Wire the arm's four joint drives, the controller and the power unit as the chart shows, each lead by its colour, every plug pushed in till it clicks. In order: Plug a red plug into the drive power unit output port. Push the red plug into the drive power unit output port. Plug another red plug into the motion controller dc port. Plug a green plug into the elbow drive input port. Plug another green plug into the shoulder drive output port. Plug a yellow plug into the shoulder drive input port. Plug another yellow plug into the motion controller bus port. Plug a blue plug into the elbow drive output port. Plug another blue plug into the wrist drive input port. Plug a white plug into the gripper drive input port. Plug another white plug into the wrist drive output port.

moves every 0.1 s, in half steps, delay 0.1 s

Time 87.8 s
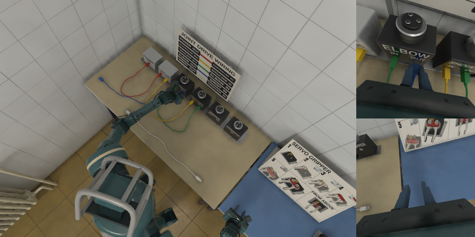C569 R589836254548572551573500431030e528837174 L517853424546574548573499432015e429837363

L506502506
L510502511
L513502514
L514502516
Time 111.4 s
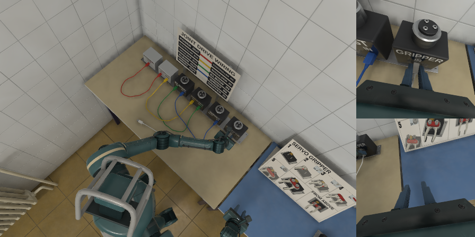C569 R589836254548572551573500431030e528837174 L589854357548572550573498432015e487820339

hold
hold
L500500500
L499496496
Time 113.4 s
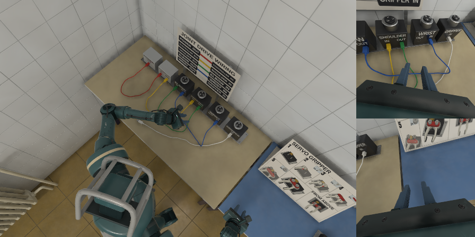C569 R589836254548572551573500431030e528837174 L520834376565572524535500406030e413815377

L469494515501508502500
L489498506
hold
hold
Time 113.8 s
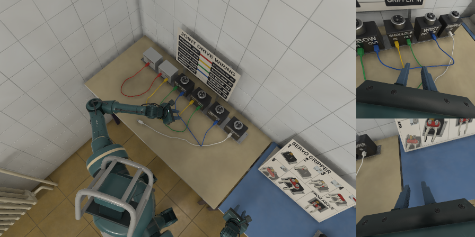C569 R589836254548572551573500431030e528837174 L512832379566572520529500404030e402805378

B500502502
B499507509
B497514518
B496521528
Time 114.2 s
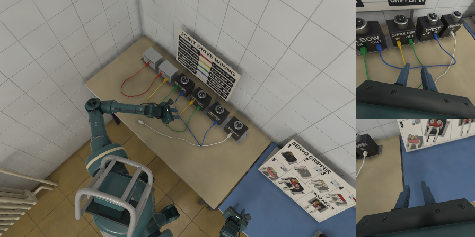C569 R588836258547572552574500433030e528837176 L509832382566572521530501405030e400805378

B495527535
B494532540
B494534543
B494534543
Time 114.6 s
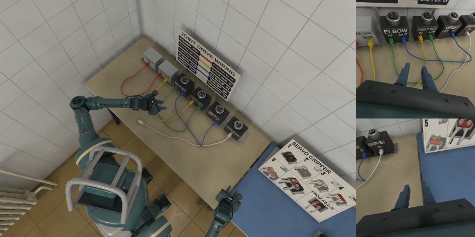C569 R578836281541572556580500441030e528837192 L487832396563572528540500408030e381805381

B494532541
B495528537
B496524531
B497517523
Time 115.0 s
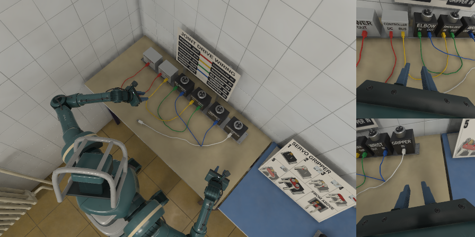C569 R565835306534572560587500450030e525837212 L461832410560572535550500414030e357805382

B498510513
hold
hold
hold
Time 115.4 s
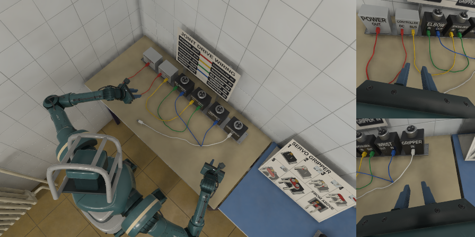C569 R561836313532572561588500453030e523837219 L453832413559572537553500415030e347805382

hold
hold
R471504520500492500500
R441510542500484500500
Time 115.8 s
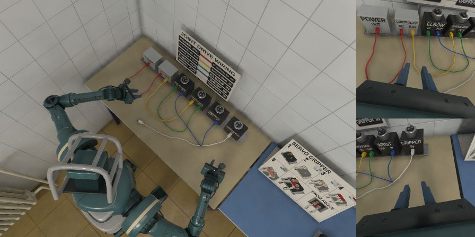C569 R561836313532572562589500453030e523837219 L453832413559572537553500415030e348805382

R416512561500480500500
R406512568500476500500
R398514573502474500500
R396516573502472500500
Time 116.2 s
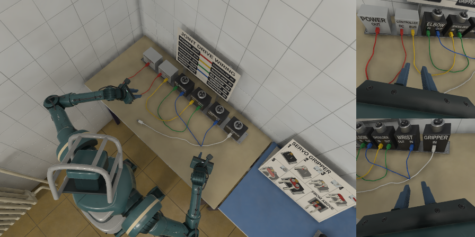C569 R543838325522572566595500468030e523840226 L453832413558572537553500415030e348805382

R396514573502472500500e484524565
R396514573500468500500e482522567
R394516573500458500500
R392516571502448500500
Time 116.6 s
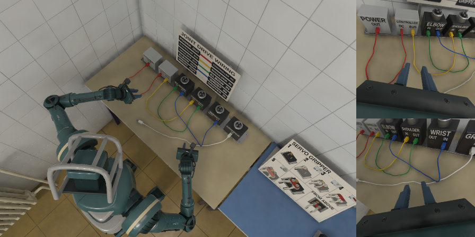C569 R521841341507571570599500490030e520845239 L453832413558572537553500415030e348805382

R390514569502442502500
R390514569502438502500
R392514569502438502500
R392514567502438502500e485492583
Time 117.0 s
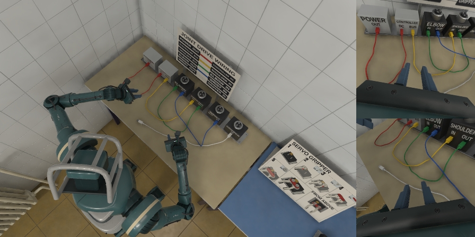C569 R498844355478570567595500531030e519845252 L453832413558572537553500415030e348805382

R392514567502438502500
R394518563502438502500
R403520558502440502500
R415522549502446502500
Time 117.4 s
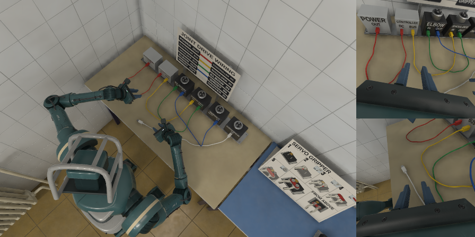C569 R475848368450570552572500569030e515842271 L453832413558572537553500415030e348805382

R436518538502460502500
R457512525500472500500
R481504513500486500500
R492502504
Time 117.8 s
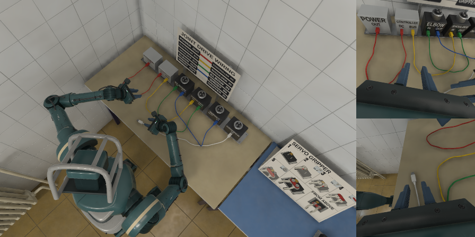C569 R463851375438569537551500586030e510837284 L453832413558572537553500415030e348805382

hold
hold
R502500500
hold
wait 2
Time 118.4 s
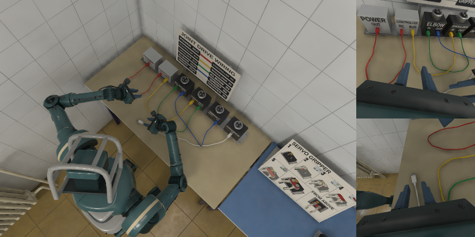C569 R462851376437569536550500586030e510837285 L453832413559572537553500415030e348805382

R484518505
R467536512500498500500
R457548517
R459548517
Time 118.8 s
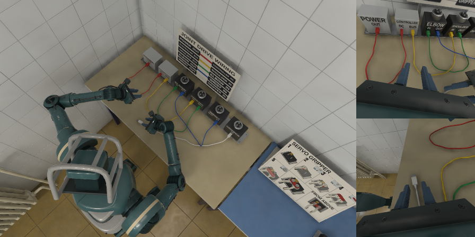C569 R458856377437569536550500587030e507838286 L453832413558572537553500415030e348805382

R467540516
R475528514
R486516507
hold
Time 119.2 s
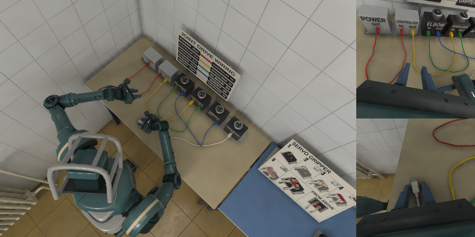C569 R452863380437569536549500587030e502839288 L453832413558572537553500415030e348805382

hold
R502502500500500500470
hold
hold
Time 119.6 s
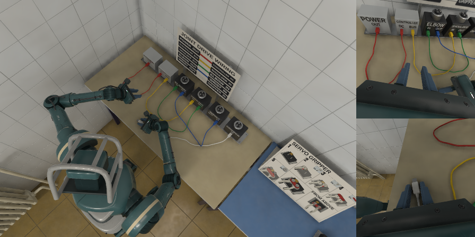C569 R451863380437569536549500587019e501840288 L453832413559572537553500415030e348805382

hold
hold
hold
R521478489
R543452477500502500500
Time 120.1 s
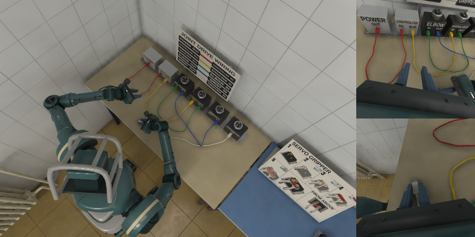C569 R452863380437569536549500587015e501840288 L453832413559572537553500415030e348805382

R563430476500514500500
R573430481500528500500
R586452493500544500500
R592480498500556502500
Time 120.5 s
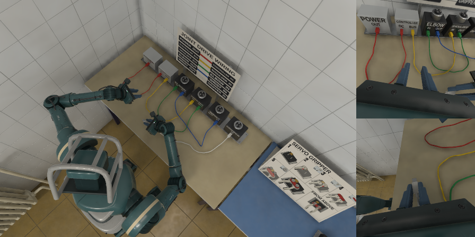C569 R463852376441569542558500581015e510839283 L453832413559572537553500415030e348805382

R596498502500562502500e509522451
R596502500500564500500e501522456
R596502500500564500500e498518464
R598502498500564500500e496516472
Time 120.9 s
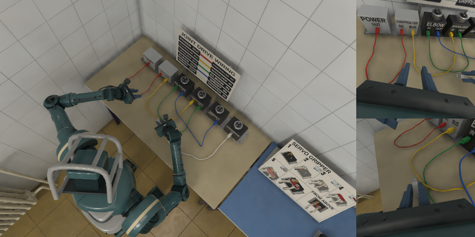C569 R483849376464569563587500550015e513842273 L453832413559572537553500415030e348805382

R596502498500562500500e491514481
R598502496500564500500
R598500494500564500500
R598502492500564498500
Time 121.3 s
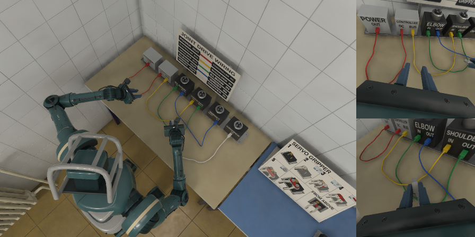C569 R504850376495569573600501506015e511845269 L453832413559572537553500415030e348805382

R596502492500564498500
R596504492500564500500
R600504492500562500500
R604506497498560500500
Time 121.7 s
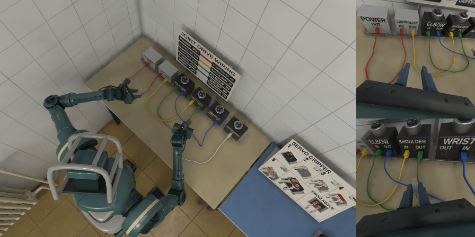C569 R524850374529569567592500460015e508846270 L453832413559572537553500415030e348805382

R603514511498546500500
R596520528500528500500
R574522531500512500500
R548516525
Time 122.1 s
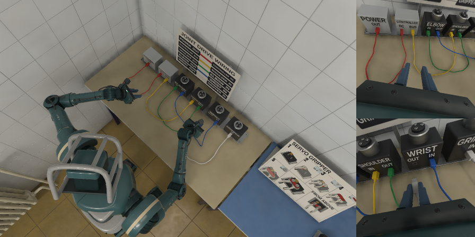C569 R546853376549569553573500432015e508843278 L453832413558572537553500415030e348805382

R521508515
hold
hold
hold
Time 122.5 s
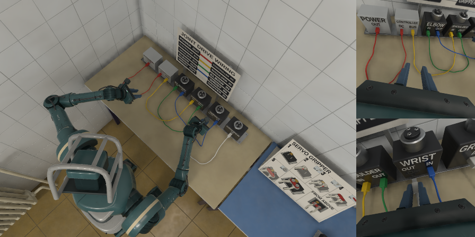C569 R552855380550569552572500431015e510840281 L453832413559572537553500415030e348805382

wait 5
R500502506
R501502512
R501502516
R501502516502500498500
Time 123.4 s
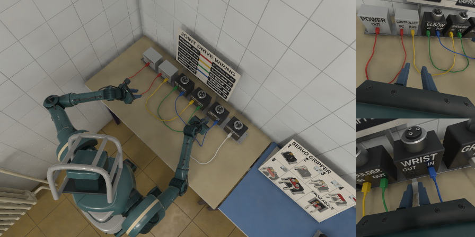C569 R552855381550569552573500431015e510839282 L453832413559572537553500415030e348805382

R507502516
R511500515
R515500515
R513500513
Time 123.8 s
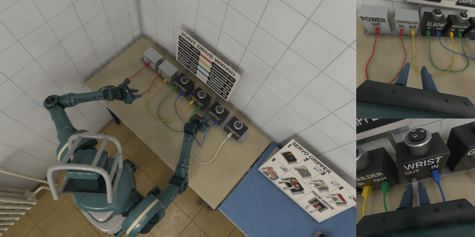C569 R553855384550568553572500431015e510837284 L453832413558572537553500415030e348805382

R508500507
hold
R502500502500500500500
hold
hold
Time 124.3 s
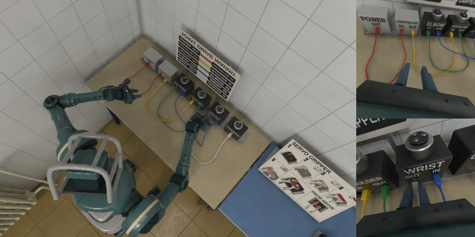C569 R555855386550569553573500431015e510836286 L453832413559572537553500415030e348805382

R506500506
R511500511
R513500513
R513500513
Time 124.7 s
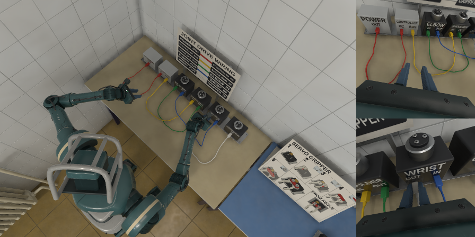C569 R556855387550569552572500431015e510835287 L453832413559572537553500415030e348805382

hold
hold
hold
R509500509
R511500511
